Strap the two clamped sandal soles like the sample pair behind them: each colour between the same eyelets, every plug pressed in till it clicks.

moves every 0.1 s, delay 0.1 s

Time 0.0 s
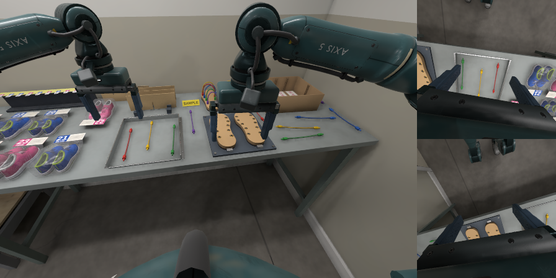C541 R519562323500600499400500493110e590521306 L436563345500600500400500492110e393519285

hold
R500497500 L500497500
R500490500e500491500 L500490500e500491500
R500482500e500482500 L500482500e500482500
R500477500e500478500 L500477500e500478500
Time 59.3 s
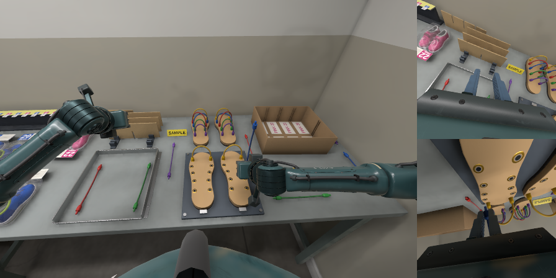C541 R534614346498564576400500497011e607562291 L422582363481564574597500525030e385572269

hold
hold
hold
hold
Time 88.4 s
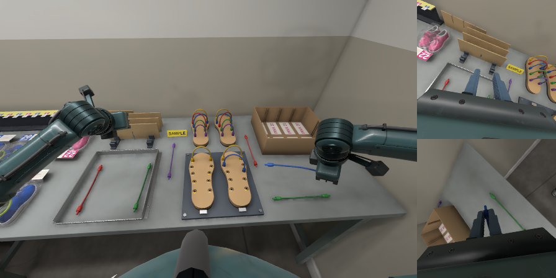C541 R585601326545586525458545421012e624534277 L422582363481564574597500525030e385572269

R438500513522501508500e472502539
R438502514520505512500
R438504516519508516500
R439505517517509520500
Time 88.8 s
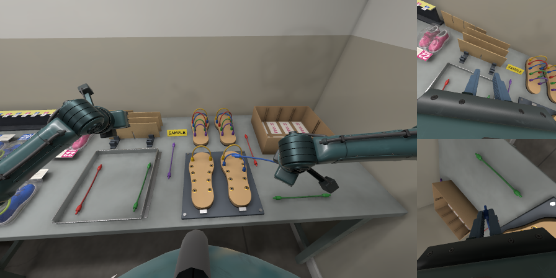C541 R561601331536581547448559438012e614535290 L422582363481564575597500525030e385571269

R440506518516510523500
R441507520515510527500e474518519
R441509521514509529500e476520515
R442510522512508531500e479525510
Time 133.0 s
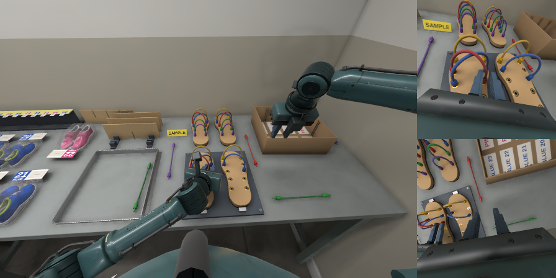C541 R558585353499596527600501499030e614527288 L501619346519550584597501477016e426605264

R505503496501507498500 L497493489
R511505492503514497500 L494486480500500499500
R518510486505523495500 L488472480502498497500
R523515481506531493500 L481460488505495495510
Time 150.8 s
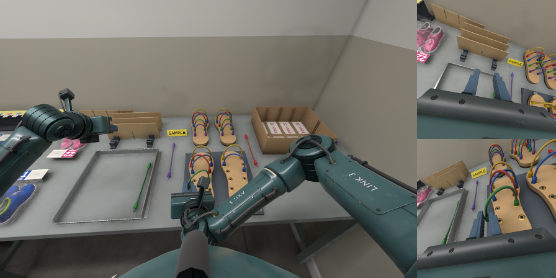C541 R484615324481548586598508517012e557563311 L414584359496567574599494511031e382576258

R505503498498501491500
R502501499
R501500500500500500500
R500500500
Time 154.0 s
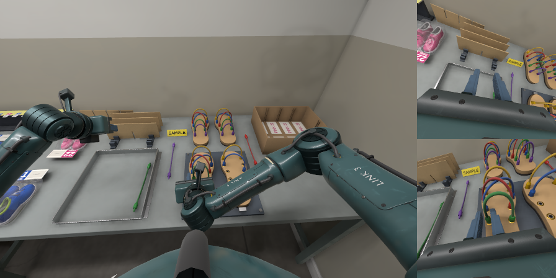C541 R486617337486550585599500516019e559560312 L414584359496567575599494511031e382576258

hold
R500499500
R500500500500500500482
R500500500
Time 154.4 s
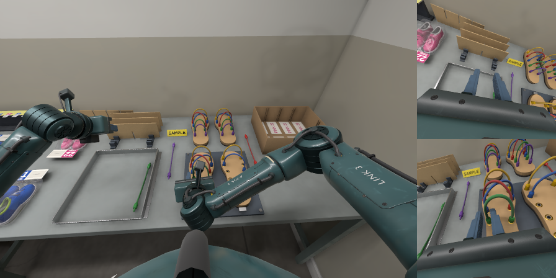C541 R486616337486550585599500516016e559559312 L414584359496567574599494511031e382576258

hold
hold
hold
hold
R500502500
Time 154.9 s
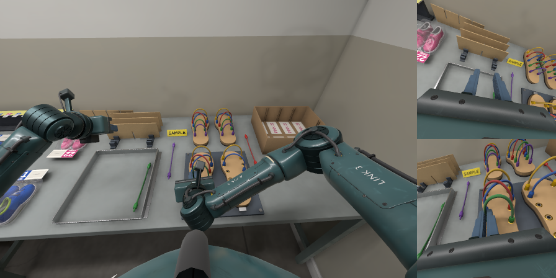C541 R486616337486550585599500516005e559559312 L414584359496567574599494511031e382576258

R501510500499500500500
R501519500497500499500
R502522500
R503524499
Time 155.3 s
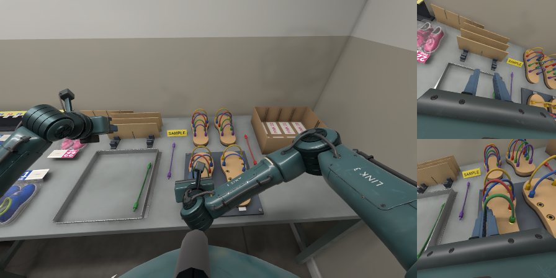C541 R486618338486548586599500516005e559561312 L414584359496566575599494511031e382577259

R503523499
R503521498
R503521498493499498500
R503519497
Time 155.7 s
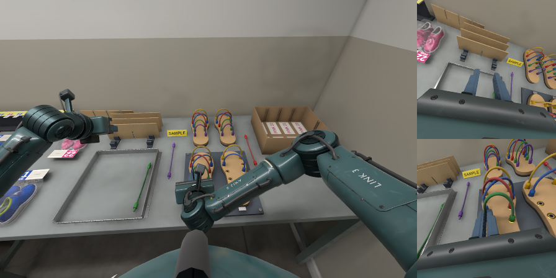C541 R486618338486547587599500516005e559562312 L414584359496566575599494511031e382577259

R502511499495500498500
R500503501497500499500
R500501501
R500501501499500500500
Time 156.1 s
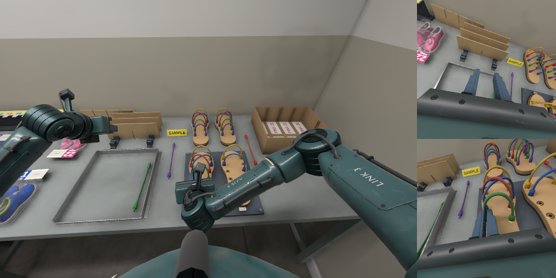C541 R487618337486550586599500517005e559561312 L414584359496567574599494511031e382576258

hold
hold
R500502501499500500511
hold
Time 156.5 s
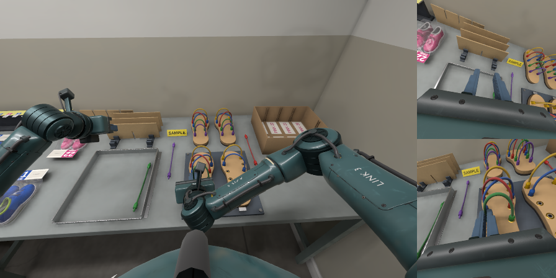C541 R487618337486550585599500517011e560560312 L414584359496567575599494511031e382576258

R500501501500500500500
hold
R500499497500500500505
R502493488
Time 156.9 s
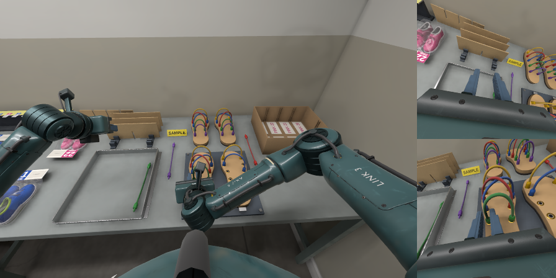C541 R487618337486550585599500517021e560561312 L414584359496567574599494511031e382576258

R504486479500500501500
R510474475499502505500
R518463478498504510509
R531460496496508515500
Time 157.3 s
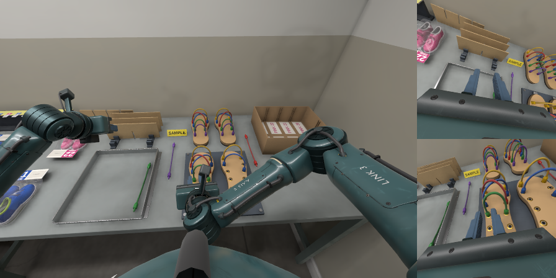C541 R491607327484551585599508514029e565558312 L414584359496567574599494511031e382576258

R543463514494511518500e558479493
R550468526493511515500
R551474531492509510500
R551479534491508504500
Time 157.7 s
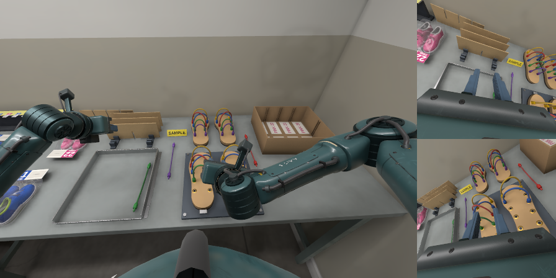C541 R511593336485556581595530496030e592548306 L414584359496567575599494511031e382576258

R552483536490506500500
R552485536489504496500
R552487536488502493500
R552489537488500491500
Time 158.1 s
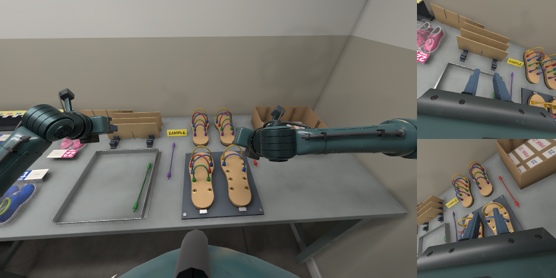C541 R531586350493568573596525486030e607540297 L414584359496567575599494511031e382576258

R552491537487499490500
R549492534487498490500e507484492
R543494531489497491500
R534496524492498493500
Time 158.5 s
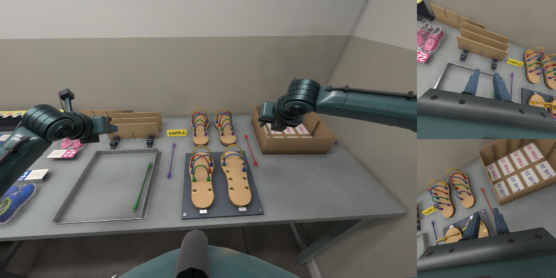C541 R554582366502581559598509485030e613533290 L414584359496567575599494511031e382576258

R523499516495498495500
R511499508
R503499502
hold
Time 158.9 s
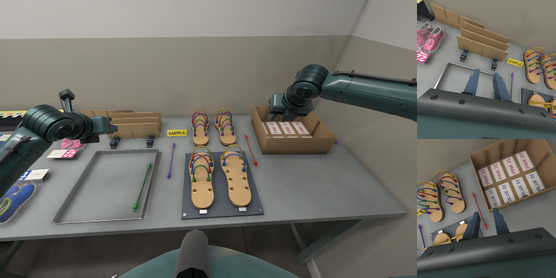C541 R562582372505584554599502487030e613531291 L414584359496567574599494511031e382576258

hold
hold
L502501501
L508503503499500499500
L515507507498501497500e504499510
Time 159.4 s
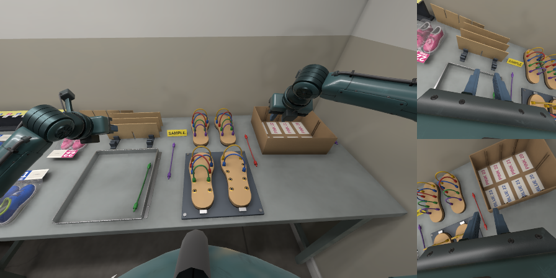C541 R562581372505584554599502487030e613531291 L415585359496567574599494511031e383577259

L523510510498502496500e504496513
L530512511497502496500e507495518
R500500500 L536513512496503496500e511494523
L539514514495503496500e513492526
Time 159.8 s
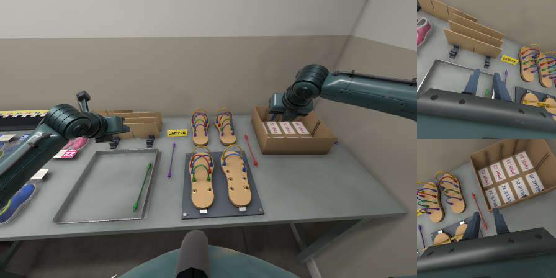C541 R562581372505584554599502487030e613531291 L426589364501570572599489509031e386575267

L542515514495503497500e514488528
L542515513496503499500e514485528
L539513511496503501500e515483528
L535512510496502502500e516480527
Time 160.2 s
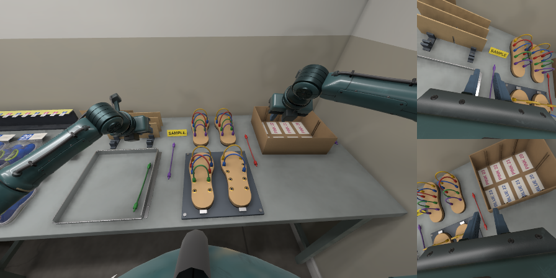C541 R562582372505584554599502487030e613531291 L444596370506575566599487505031e393568280

L529510510497501503500e516478525
L522509510498500504500e515478522
L515507510499499505500e514478519
L510504510500499505500e512480515
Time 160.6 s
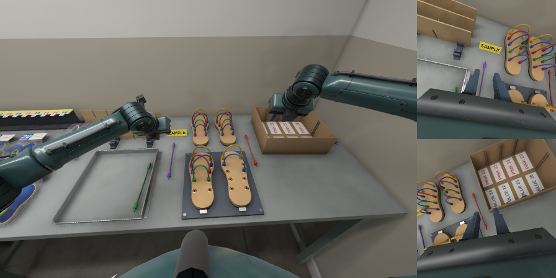C541 R562582372505584554599502487030e613531291 L456600375503577563600493505031e400559290

L505502508501499505500e510482512
L502501506501499504500e508486509
L501500505500499502500e506491506
L501500502500500501500e503495503
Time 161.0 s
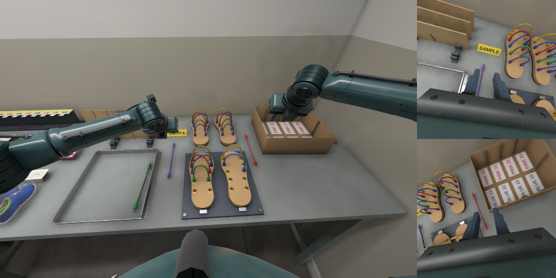C541 R562582372505584554599502487030e613531291 L457601378496577564600499507031e403553294

hold
hold
hold
L500512500
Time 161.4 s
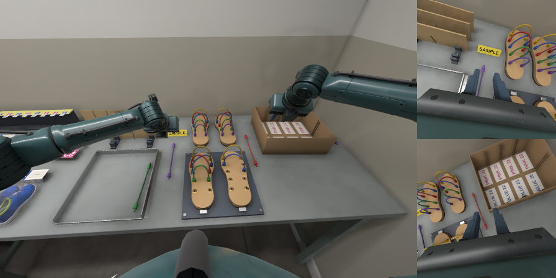C541 R562582372505584554599502487030e613531291 L458601378496577564600500507031e403552294

L500526500
L500538500500499500500
L500544500
L500539500
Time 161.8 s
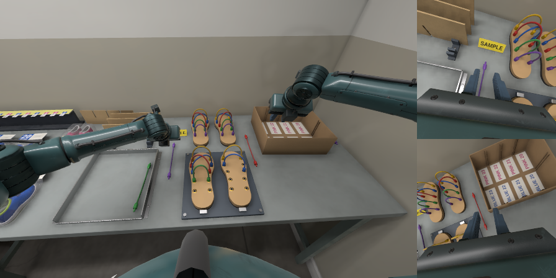C541 R562582372505584554599502487030e613531291 L458616378495577564600500508031e406559294

L500527501
L500513500
L500504500
hold
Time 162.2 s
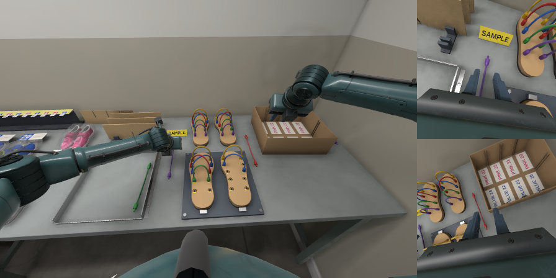C541 R562582372505584554599502487030e613531291 L457623378495576564600500508031e407563293

hold
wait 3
L499503513500501500500
L498508525
L498515526500501500500
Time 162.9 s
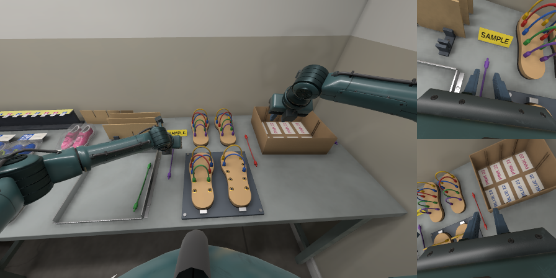C541 R562582372505584554599502487030e613531291 L457625383496577564600500507031e409563294

L498520521500502500490
L498517512
L499510504
L501504500
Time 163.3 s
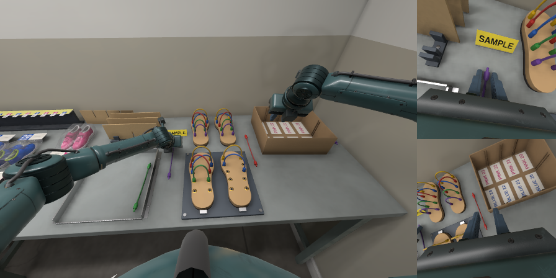C541 R562582372505584554599502487030e613531291 L456632390497577564600500505021e417566296

L500502500500500500479
hold
hold
hold
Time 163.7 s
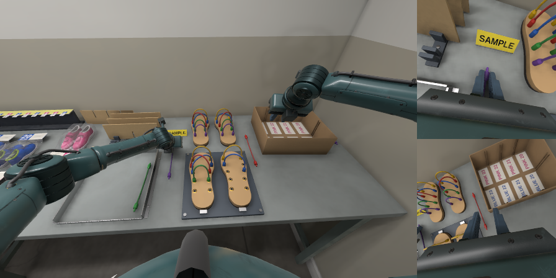C541 R562582372505584554599502487030e613531291 L456632390496576564600500505011e417566296

hold
hold
L501489499
L502475498
L503458496
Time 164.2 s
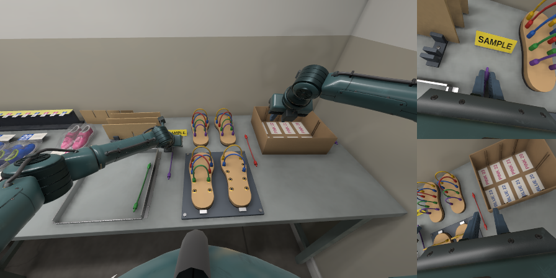C541 R562582372505584554599502487030e613531290 L457626389497577564600500505011e415564296

L507448490
L511444483499499500500
L516446474498498499500
L521453464494495496500e491476501
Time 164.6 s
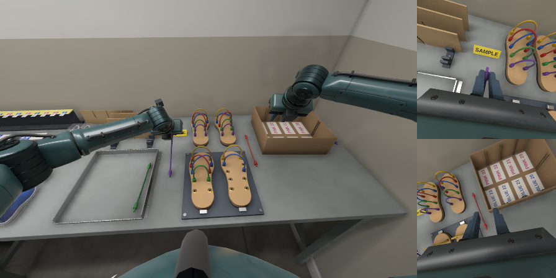C541 R562582372505584554599502487030e613531291 L462603382497577563600499506011e409554297

L524462456489491492500
L524474451484485485500
L524485449480480478500
L521494453479477475500
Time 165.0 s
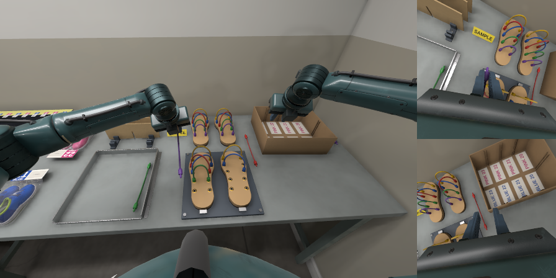C541 R562582372505584554599502487030e613531291 L472591362504589546594481529011e407549297

L518500458480476474500
L515505463481475473500
L513508467482474472500
L512510470482474473500
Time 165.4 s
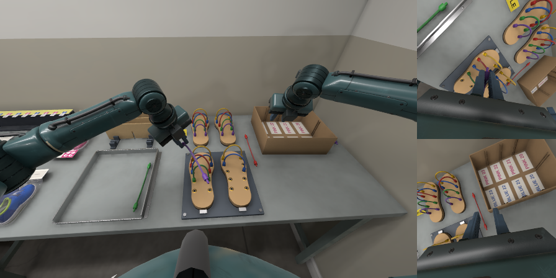C541 R562582372505584554599502487030e613531291 L479592345528592526563462568010e402558292

L510511472482473474500
L509513474482473474500e480524474
L508515475483473475500
L507517477483473475500
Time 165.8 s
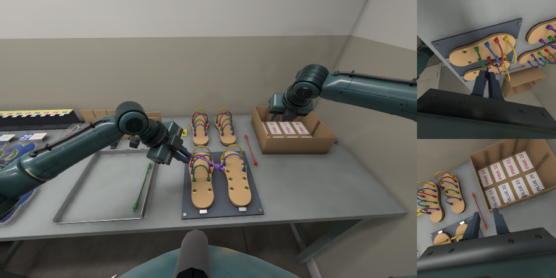C541 R562582372505584554599502487030e613531291 L484598333553582520513468594010e394569281

L507520479482473476500
L507525482483474478500
L506529485485477480500
L503529493491486487500
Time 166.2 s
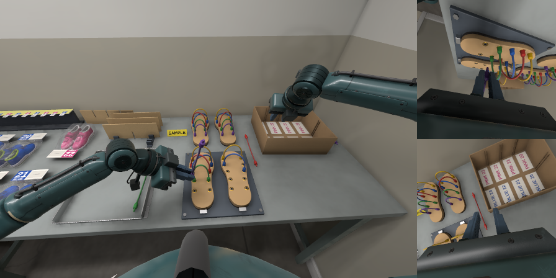C541 R562581372505584554599502487030e613531291 L487607326568568525473492596011e390578269

L501525499496494495500
L500515501
hold
L500500500500500500500
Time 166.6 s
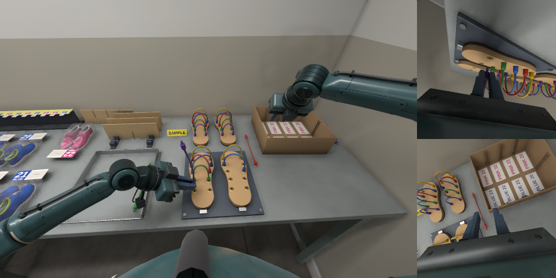C541 R562581372505584554599502487030e613531291 L487615325571564528463500593011e390583262

hold
hold
hold
hold
